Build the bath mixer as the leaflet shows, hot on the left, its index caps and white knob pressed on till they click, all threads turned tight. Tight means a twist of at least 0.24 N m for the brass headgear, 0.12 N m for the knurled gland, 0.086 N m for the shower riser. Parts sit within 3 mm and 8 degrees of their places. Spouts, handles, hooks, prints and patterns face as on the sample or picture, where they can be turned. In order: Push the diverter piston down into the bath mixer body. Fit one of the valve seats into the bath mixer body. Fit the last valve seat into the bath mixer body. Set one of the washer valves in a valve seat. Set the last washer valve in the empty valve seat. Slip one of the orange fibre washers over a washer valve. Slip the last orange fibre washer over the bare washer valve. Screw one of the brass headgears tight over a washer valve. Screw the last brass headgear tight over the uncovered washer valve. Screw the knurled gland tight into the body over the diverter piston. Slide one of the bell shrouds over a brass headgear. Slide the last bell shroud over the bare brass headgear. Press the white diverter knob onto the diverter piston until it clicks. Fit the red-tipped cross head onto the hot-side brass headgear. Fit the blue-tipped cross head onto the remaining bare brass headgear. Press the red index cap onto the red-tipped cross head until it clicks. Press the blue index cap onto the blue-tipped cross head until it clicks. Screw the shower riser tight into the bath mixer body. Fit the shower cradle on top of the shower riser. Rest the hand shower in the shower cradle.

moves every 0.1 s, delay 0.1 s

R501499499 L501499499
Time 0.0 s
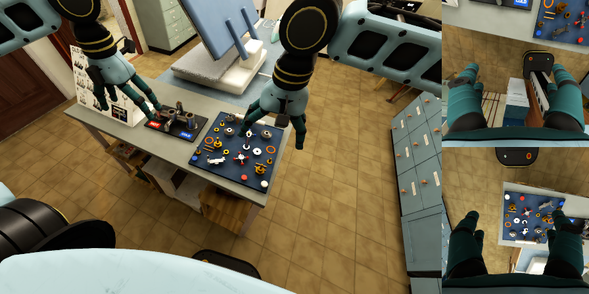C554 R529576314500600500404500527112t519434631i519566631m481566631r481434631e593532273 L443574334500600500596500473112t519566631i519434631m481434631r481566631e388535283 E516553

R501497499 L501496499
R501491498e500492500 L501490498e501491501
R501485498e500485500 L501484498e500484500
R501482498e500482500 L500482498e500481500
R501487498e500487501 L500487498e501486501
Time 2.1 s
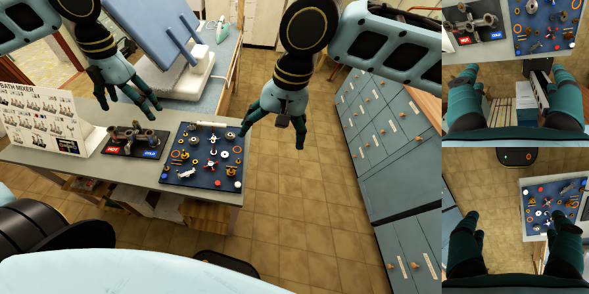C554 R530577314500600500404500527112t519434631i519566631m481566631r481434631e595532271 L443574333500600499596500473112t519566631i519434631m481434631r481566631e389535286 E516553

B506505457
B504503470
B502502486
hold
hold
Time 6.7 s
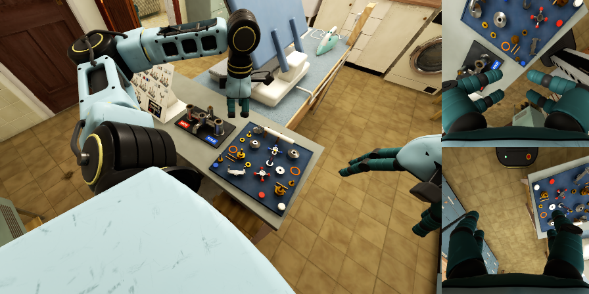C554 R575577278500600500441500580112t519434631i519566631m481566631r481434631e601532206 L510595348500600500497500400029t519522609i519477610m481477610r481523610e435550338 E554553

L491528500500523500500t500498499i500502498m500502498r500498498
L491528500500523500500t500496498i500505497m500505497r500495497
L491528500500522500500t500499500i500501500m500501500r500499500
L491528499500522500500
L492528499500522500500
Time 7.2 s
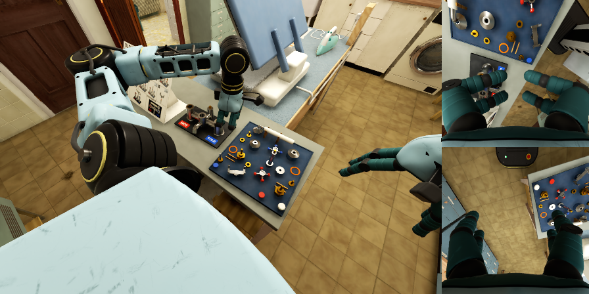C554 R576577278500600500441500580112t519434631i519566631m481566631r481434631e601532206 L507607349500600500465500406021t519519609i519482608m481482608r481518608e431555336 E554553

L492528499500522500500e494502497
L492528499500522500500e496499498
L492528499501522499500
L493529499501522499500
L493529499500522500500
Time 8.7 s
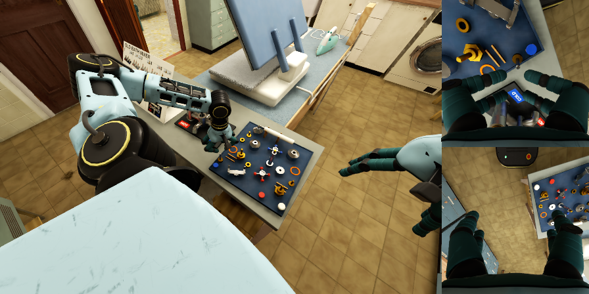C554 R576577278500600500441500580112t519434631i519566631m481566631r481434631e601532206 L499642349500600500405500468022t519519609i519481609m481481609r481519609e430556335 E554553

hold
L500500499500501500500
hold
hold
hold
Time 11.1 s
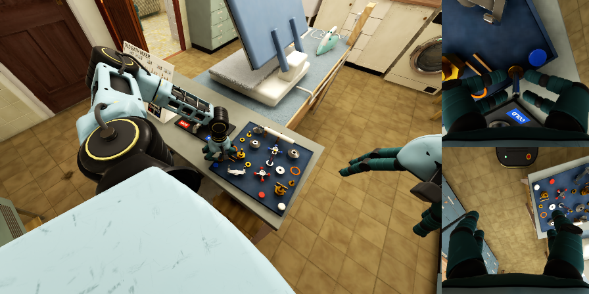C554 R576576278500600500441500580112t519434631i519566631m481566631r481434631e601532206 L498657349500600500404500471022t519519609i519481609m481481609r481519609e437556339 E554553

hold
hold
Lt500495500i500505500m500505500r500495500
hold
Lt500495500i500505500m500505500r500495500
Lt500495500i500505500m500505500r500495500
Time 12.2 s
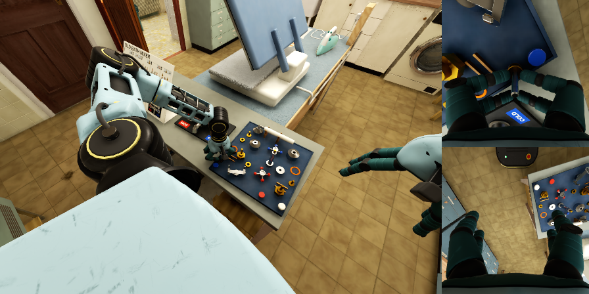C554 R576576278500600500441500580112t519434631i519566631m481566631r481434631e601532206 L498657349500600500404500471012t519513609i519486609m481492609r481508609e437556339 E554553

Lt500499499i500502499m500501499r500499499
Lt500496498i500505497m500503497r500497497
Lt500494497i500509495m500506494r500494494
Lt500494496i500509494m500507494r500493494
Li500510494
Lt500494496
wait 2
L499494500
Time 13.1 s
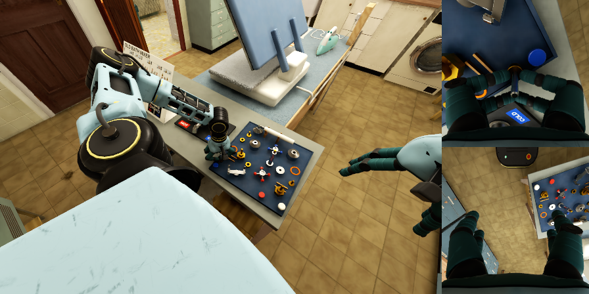C554 R576576278500600500441500580112t519434631i519566631m481566631r481434631e601532206 L498657349500600500404500471011t519513609i519486609m481494607r481506607e437556339 E554553

L498488502
L495482510500499500500
L491480519500497500500
L486478529500496500500
L482477538500495500500
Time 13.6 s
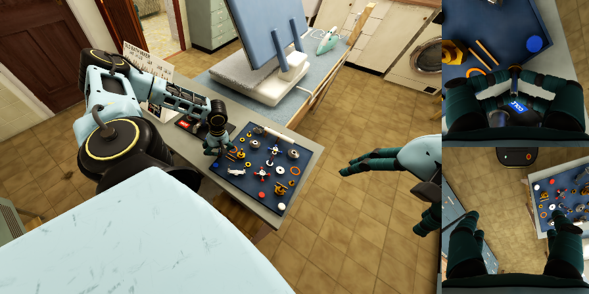C554 R576576278500600500441500580112t519434631i519566631m481566631r481434631e601532206 L496651353500600500405500470011t519513609i519486609m481494607r481506607e434556337 E554553

L479476546500494500500
L477475552500494500500
L476475554501494500500
L475476555501494500500
L475478554501493501500
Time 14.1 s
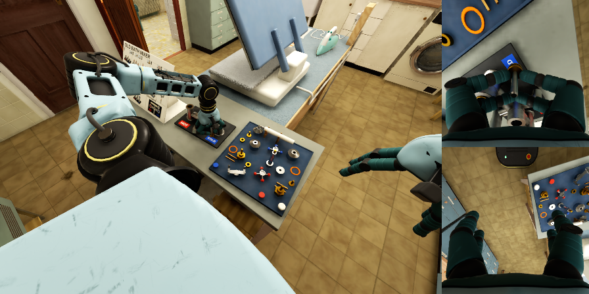C554 R576576278500600500441500580112t519434631i519566631m481566631r481434631e601532206 L486640376501600499408500461011t519513609i519486609m481494607r481506607e429555334 E554553

L477480551501494501500
L479484545501494501500
L483487538501495500500
L487492529
L491495520501498500500
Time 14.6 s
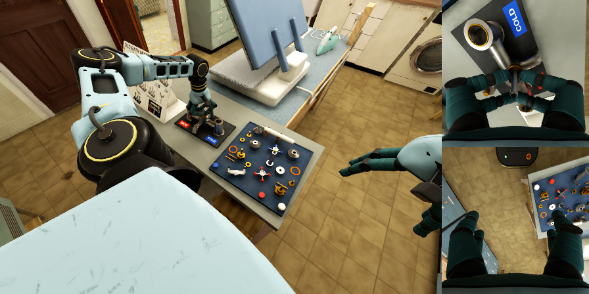C554 R576576278500600500441500580112t519434631i519566631m481566631r481434631e601532206 L478634394501600499411500454011t519513609i519486609m481494607r481506607e432554336 E554553

L494498511
hold
hold
hold
hold
hold
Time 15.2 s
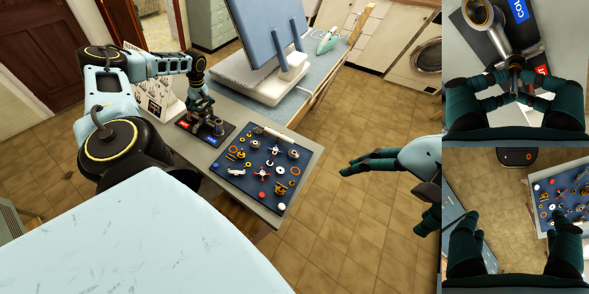C554 R576576278500600500441500580112t519434631i519566631m481566631r481434631e601532206 L476634398500600500412500453011t519513609i519486609m481494607r481506607e435554338 E554553

hold
L499503499
L498506499501500500500
L498510499
L499511499502500500500
L500510499
L500508499
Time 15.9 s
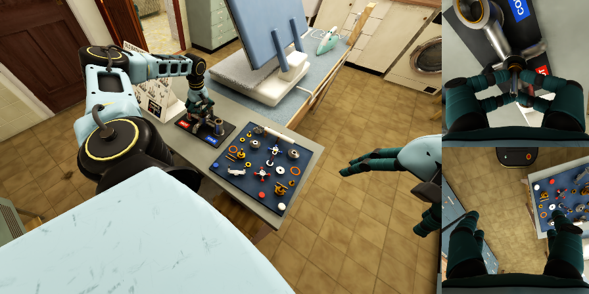C554 R576576278500600500441500580112t519434631i519566631m481566631r481434631e601532206 L476638398500600501412501453011t519513609i519486609m481494607r481506607e436554338 E554553

L499505499501500499500
L499504499
hold
Li500511493
hold
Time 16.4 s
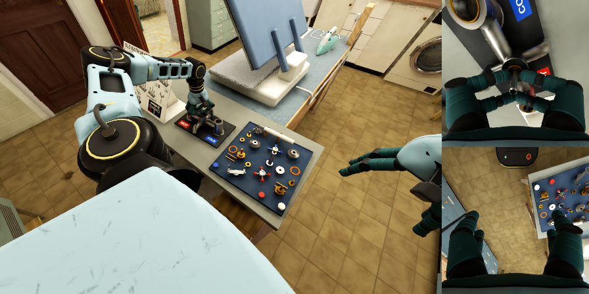C554 R576576278500600500441500580112t519434631i519566631m481566631r481434631e601532206 L476640399501600502412502453011t519513609i519486609m481494607r481506607e436555339 E554553

hold
L500499499
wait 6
Lm500505496r500495496
Lt500496498i500508495m500503497r500497497
Lt500499499i500502498m500500499r500500499
Lt500501500i500499500m500497500r500503500
Lt500504500i500496500m500495500r500505500
Lt500506500i500494500m500492500r500508500
Lt500506500i500496500m500489501r500511501
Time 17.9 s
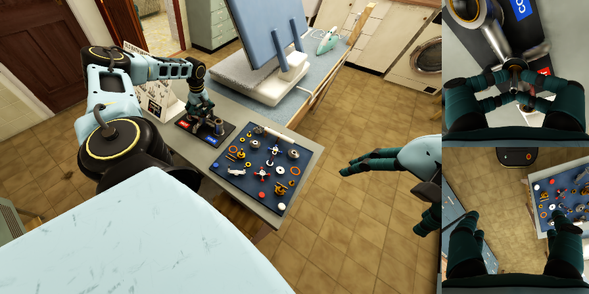C554 R576576278500600500441500580112t519434631i519566631m481566631r481434631e601532206 L476640398501600502412502453017t519516609i519483610m481490607r481510607e436555338 E554553

Lt500502500
Lm500494501r500506501
L500496498
L500486499m500499501r500501501
L500474500499500501500m500500501r500500501
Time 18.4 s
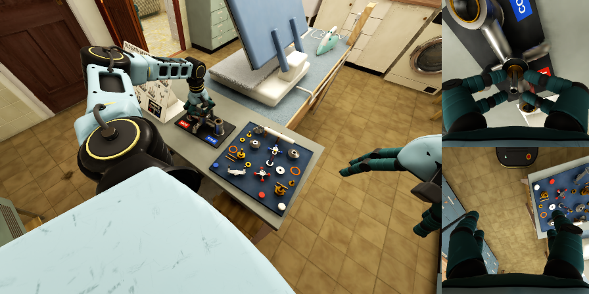C554 R576576278500600500441500580112t519434631i519566631m481566631r481434631e601532206 L476638398501600502412502453021t519518609i519481610m481481608r481519608e435554338 E554553

L500466500498500501500
L500466499
L501475499
hold
hold
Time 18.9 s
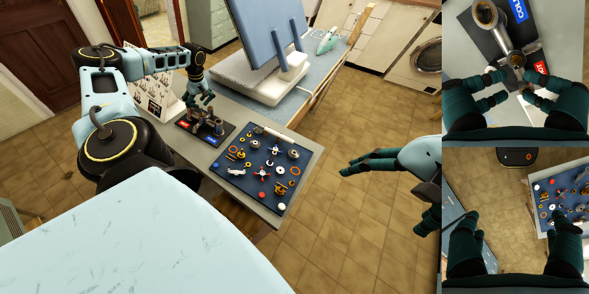C554 R576576278500600500441500580112t519434631i519566631m481566631r481434631e601532206 L476627399500600500412500453021t519518609i519481609m481481609r481519609e433554337 E554553

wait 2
Lt500499500i500502500m500501500r500499500
L501499496t500495500i500505500m500505500r500495500
L502499495i500505500
Lt500495500i500505500m500505500r500495500
Lt500495500i500505500m500505500r500495500
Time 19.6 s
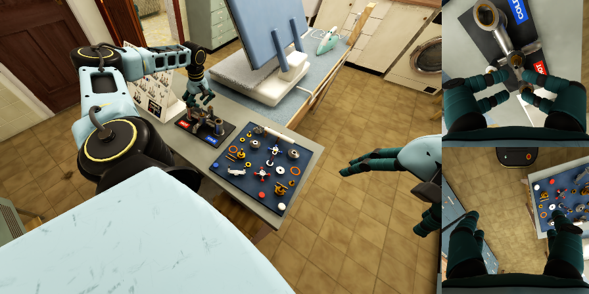C554 R576576278500600500441500580112t519434631i519566631m481566631r481434631e601532206 L476627398500600500412500453013t519514609i519485609m481485609r481515609e433554337 E554553

Lt500495500i500505500m500505500r500495500
L500499498t500495500i500505500m500505500r500495500
Lt500495500i500505500m500505500r500495500
Lt500495500i500505500m500505500r500495500
Li500505500m500505500r500495500
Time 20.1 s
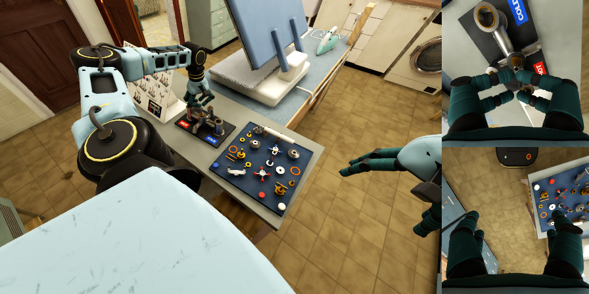C554 R576576278500600500441500580112t519434631i519566631m481566631r481434631e601532206 L477627398500600500412500453000t519507609i519492609m481492609r481508609e433554337 E554553

Lt500497497i500506495m500506496r500494496
Lt500498498i500504497m500503498r500497498
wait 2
L500502498
L500505499i500502498
L499507500t500499499
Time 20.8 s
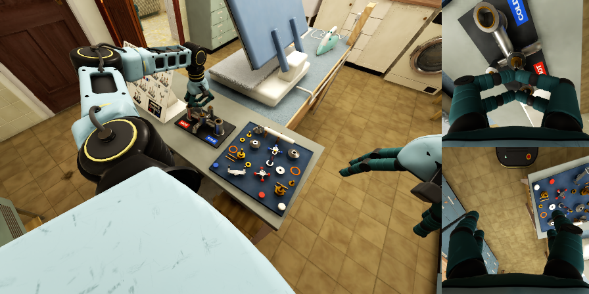C554 R576576278500600500441500580112t519434631i519566631m481566631r481434631e601532206 L477628398500600500412500453000t519506609i519494609m481494609r481506609e433554337 E554553

L497507502m500502498r500498498
L496507502
L497508502
L498510500
L499510499
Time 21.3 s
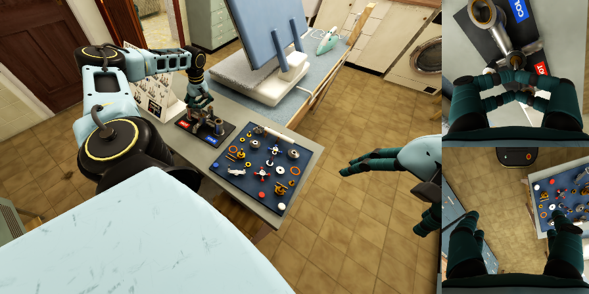C554 R576576278500600500441500580112t519434631i519566631m481566631r481434631e601532206 L476631399500600500412500453000t519505608i519493609m481494609r481506609e435554338 E554553

L499510499t500500501i500502498m500501498r500499498
L500509499t500501500
L499507499t500501501i500501499m500501499r500499499
Lt500497498i500509493m500509493r500491493
Lt500493496i500514488m500514488r500486488
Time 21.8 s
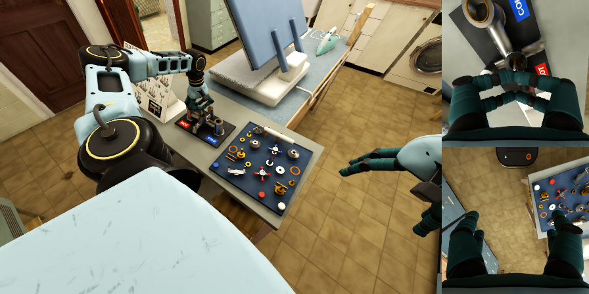C554 R576576278500600500441500580112t519434631i519566631m481566631r481434631e601532207 L476633400501600500412501453000t519505605i519493608m481493608r481507608e436554339 E554553

Lt500494497i500513490m500512490r500488490
Lt500494498m500512490
Lt500495499i500511492m500510492r500490492
L500500498t500497501i500510494m500508494r500492494
L502494497t500505503i500501498m500500498r500500498
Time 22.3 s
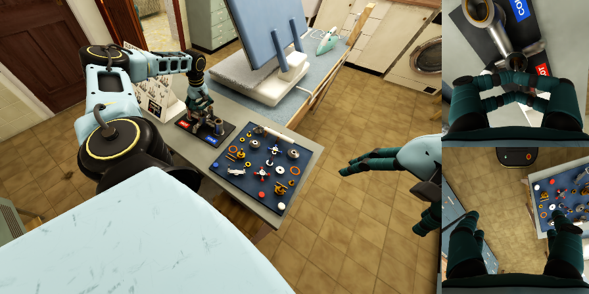C554 R576576278500600500441500580112t519434631i519566631m481566631r481434631e601532207 L476634400501600500412501453000t519503604i519494607m481495607r481505607e436554339 E554553

L510491493500501501500t500513504i500490501m500489501r500511501
L522491488500504501500t500515504i500487502m500486502r500514502
L535494481500506500500i500488502m500488502r500512502
L545500476500508500500i500493501
L552505473500509500500
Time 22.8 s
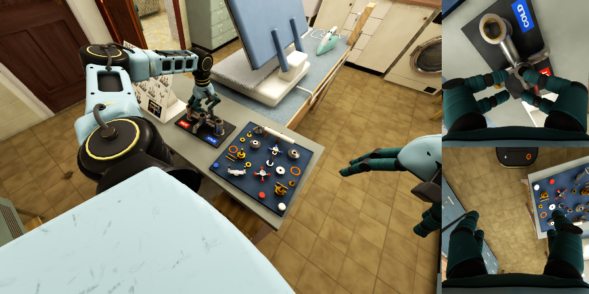C554 R576576278500600500441500580112t519434631i519566631m481566631r481434631e601532206 L486632394500600500409500458021t519519609i519482609m481482609r481518609e437554339 E554553

L555510472500510500500
L557514471500510499500e531500514
L556518470500510499500e534498513
L554521471500510499500e539501512
L549525473500509500500
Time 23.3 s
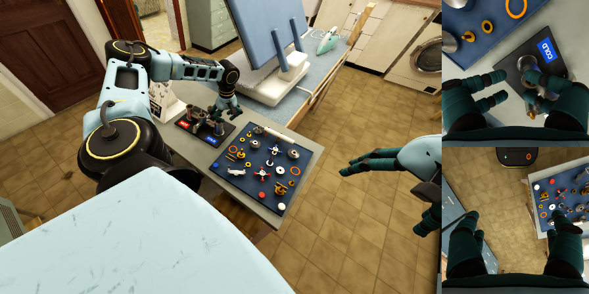C554 R576576278500600500441500580112t519434631i519566631m481566631r481434631e601532206 L507637384500600500405500470022t519519609i519481609m481481609r481519609e447554343 E554553

L542528477500508500500
L533529482500506499500
L522527487500504499500
L512523492
L505516495
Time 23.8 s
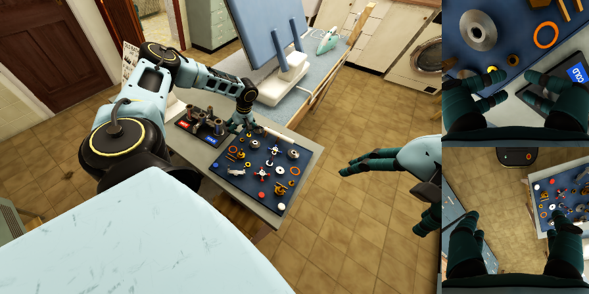C554 R575576278500600500441500580112t519434631i519566631m481566631r481434631e600532206 L522649377499600500402499480022t519519609i519481609m481481609r481519609e461557347 E554553

L502508497
hold
hold
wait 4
L500505500
L500511500
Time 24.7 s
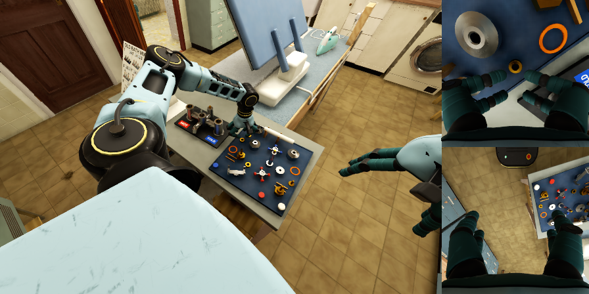C554 R575576278500600500441500580112t519434631i519566631m481566631r481434631e601532206 L523653376500600500402500480022t519519609i519481609m481481609r481519609e464559347 E554553

L500514500
L500512499
L500507499
hold
hold
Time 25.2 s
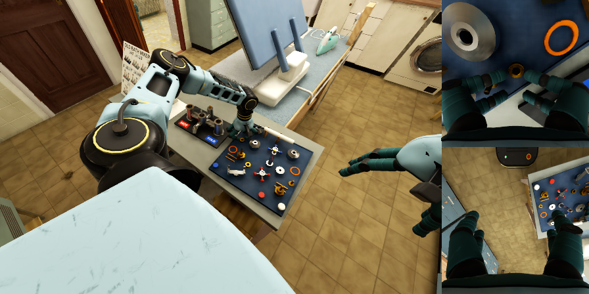C554 R575576278500600500441500580112t519434631i519566631m481566631r481434631e601532206 L523657376500600500402500480022t519519609i519481609m481481609r481519609e466561347 E554553

hold
Lt500495500i500505500m500505500r500495500
hold
Lt500495500i500505500m500505500r500495500
Lt500495500i500505500m500505500r500495500
Lt500500499i500500499m500505500r500495500
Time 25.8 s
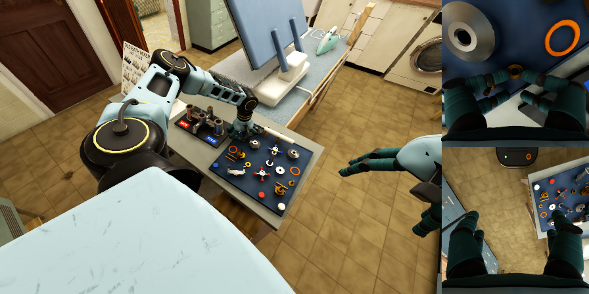C554 R575576278500600500441500580112t519434631i519566631m481566631r481434631e601532206 L523658377500600500402500480014t519515609i519485609m481485609r481515609e466561347 E554553

Lt500501500i500499500m500505500r500495500
Lm500505500r500495500
Lm500505500r500495500
Lm500505500r500495500
Lt500498499i500502499m500501499r500499499
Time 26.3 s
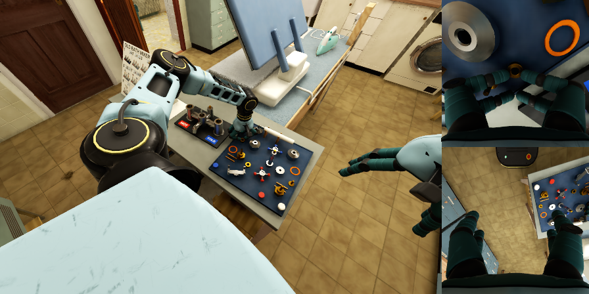C554 R575576278500600500441500580112t519434631i519566631m481566631r481434631e601532206 L523658377500600500402500480014t519515609i519485609m481492609r481508609e466561347 E554553

Lt500497498i500505497m500502497r500498497
hold
Lt500497499m500503498r500497498
hold
Li500505498
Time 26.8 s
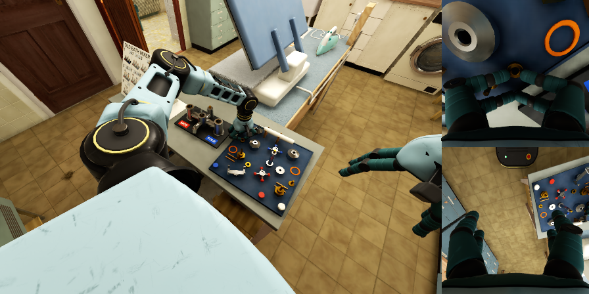C554 R575576278500600500441500580112t519434631i519566631m481566631r481434631e601532206 L523657377500600500402500480012t519513609i519485609m481494608r481506608e466561347 E554553

Lm500503498r500497498
hold
Lt500497498
Li500506497
hold
Lm500504498r500496498
Li500506496m500504497r500496497
hold
Lt500496498
Li500507496
Lt500496497m500504497r500496497
hold
L500498498
L499493498t500495497i500507495
L499485499i500508495m500505496r500495496
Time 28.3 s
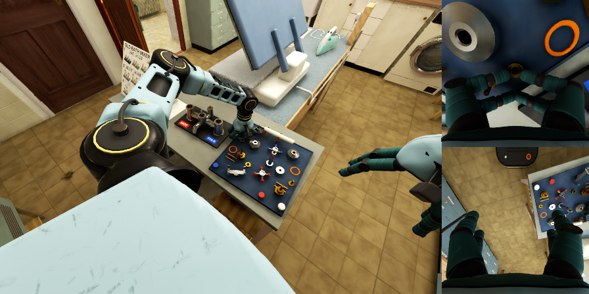C554 R575576278500600500441500580112t519434631i519566631m481566631r481434631e601532206 L523657376500600500402500480012t519513609i519486609m481494608r481506608e466560347 E554553

L497475501500502500500
L494467503500504500500e489486501
L488460507500508500500
L480456512500512500500i500509494m500506496r500494496
L472458517500517500500t500494497
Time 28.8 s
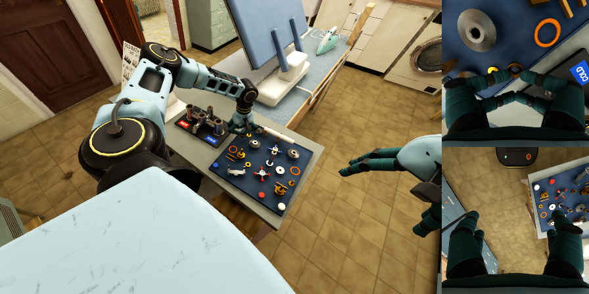C554 R575576278500600500441500580112t519434631i519566631m481566631r481434631e601532206 L521645378500600500401500486012t519513609i519486609m481494607r481506607e458555346 E554553

L466462521500520500500
L462469523500523500500
L461475524500524501500
L460481524500524501500
L461485524501523501500
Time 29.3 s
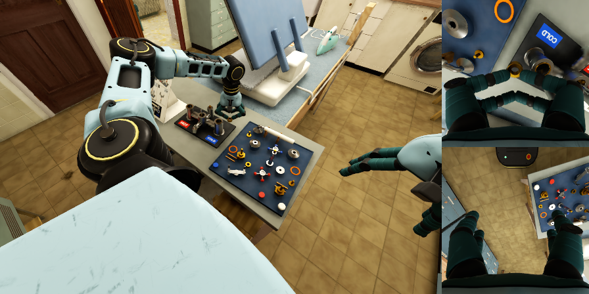C554 R575576278500600500441500580112t519434631i519566631m481566631r481434631e601532206 L506631388500600500401501516012t519513609i519486609m481494607r481506607e447553344 E554553

L461488524501523500500
L460490523501524500500
L460493523500524500500
L460496523500524501500
L460499522500524501500
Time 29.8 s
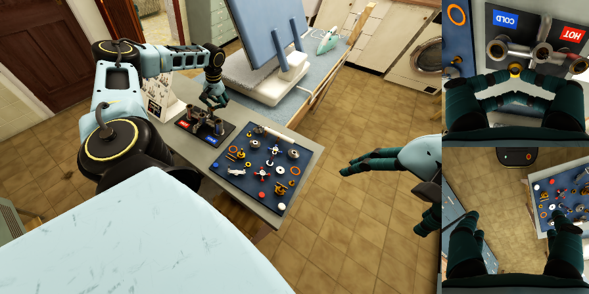C554 R576576278500600500441500580112t519434631i519566631m481566631r481434631e601532206 L490627398501600500413501549012t519513609i519486609m481494607r481506607e441553341 E554553

L460501522501524501500
L461503521501523500500
L462506520501522500500
L466509517501520500500
L472511514501517501500
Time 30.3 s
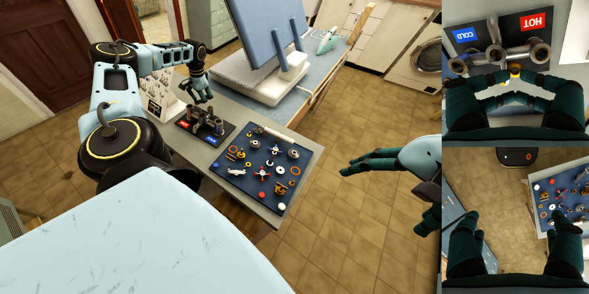C554 R576576278500600500441500580112t519434631i519566631m481566631r481434631e601532206 L473629408501600499434501575012t519513609i519486609m481494607r481506607e441554341 E554553

L480513510501512501500
L487513506501508501500
L493509503
hold
hold
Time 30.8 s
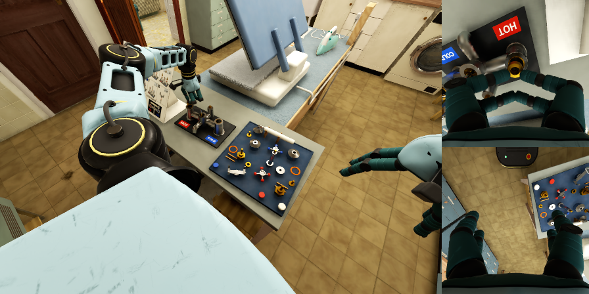C554 R576576278500600500441500580112t519434631i519566631m481566631r481434631e601532206 L466634412500600500445500584012t519513609i519486609m481494607r481506607e443555342 E554553

L499499498
hold
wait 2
L501501499
L501504499
L501507499e509500505
